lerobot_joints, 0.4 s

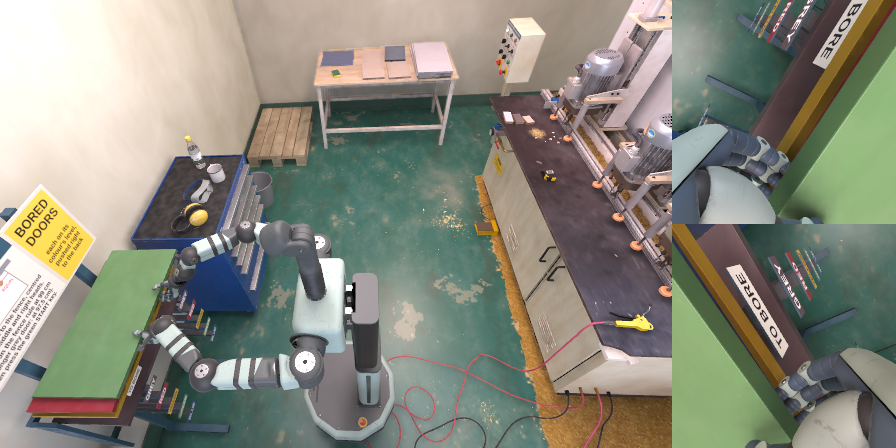R joints 94 21 94 64 56 21 117, 735 -107 287, 98 17 -14, -14 1 -99, 30, tips 13 18 104, 18 61 105, 3 60 105, -10 61 102. L joints 94 12 91 57 54 25 119, 743 71 275, 98 -13 -12, 12 -1 99, 33, tips 13 -17 105, 18 -62 105, 3 -63 106, -11 -63 102. Torso joints 825. Base. Camera -105 519 1452, 9 -64 -77, -100 -4 -8
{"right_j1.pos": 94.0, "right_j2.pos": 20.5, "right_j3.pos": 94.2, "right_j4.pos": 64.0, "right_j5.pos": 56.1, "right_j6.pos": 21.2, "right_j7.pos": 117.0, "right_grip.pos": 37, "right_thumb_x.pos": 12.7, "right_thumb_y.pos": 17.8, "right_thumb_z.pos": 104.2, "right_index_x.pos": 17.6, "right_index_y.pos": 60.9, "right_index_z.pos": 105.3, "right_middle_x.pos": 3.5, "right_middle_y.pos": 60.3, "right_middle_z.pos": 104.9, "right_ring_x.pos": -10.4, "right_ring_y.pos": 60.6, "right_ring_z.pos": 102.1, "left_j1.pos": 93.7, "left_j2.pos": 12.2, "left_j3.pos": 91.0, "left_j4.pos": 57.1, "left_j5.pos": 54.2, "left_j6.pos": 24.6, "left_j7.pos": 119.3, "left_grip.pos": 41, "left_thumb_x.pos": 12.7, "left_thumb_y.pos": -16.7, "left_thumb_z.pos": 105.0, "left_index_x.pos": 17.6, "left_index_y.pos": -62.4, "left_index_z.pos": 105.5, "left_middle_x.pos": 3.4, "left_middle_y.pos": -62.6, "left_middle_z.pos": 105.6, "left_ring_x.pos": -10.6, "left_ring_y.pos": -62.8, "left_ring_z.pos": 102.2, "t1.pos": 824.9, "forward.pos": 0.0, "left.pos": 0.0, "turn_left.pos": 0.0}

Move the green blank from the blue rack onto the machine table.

{"right_j1.pos": 94.0, "right_j2.pos": 20.6, "right_j3.pos": 94.1, "right_j4.pos": 64.0, "right_j5.pos": 55.9, "right_j6.pos": 21.3, "right_j7.pos": 116.9, "right_grip.pos": 23, "right_thumb_x.pos": 12.8, "right_thumb_y.pos": 23.3, "right_thumb_z.pos": 104.2, "right_index_x.pos": 17.7, "right_index_y.pos": 53.4, "right_index_z.pos": 105.1, "right_middle_x.pos": 3.5, "right_middle_y.pos": 54.3, "right_middle_z.pos": 104.9, "right_ring_x.pos": -10.4, "right_ring_y.pos": 56.2, "right_ring_z.pos": 102.3, "left_j1.pos": 93.7, "left_j2.pos": 12.3, "left_j3.pos": 91.1, "left_j4.pos": 57.2, "left_j5.pos": 54.2, "left_j6.pos": 24.5, "left_j7.pos": 119.3, "left_grip.pos": 19, "left_thumb_x.pos": 18.5, "left_thumb_y.pos": -61.0, "left_thumb_z.pos": 82.8, "left_index_x.pos": 16.6, "left_index_y.pos": -36.3, "left_index_z.pos": 96.5, "left_middle_x.pos": 3.4, "left_middle_y.pos": -47.6, "left_middle_z.pos": 100.5, "left_ring_x.pos": -9.7, "left_ring_y.pos": -56.1, "left_ring_z.pos": 101.0, "t1.pos": 825.1, "forward.pos": 0.0, "left.pos": 0.1, "turn_left.pos": 0.0}
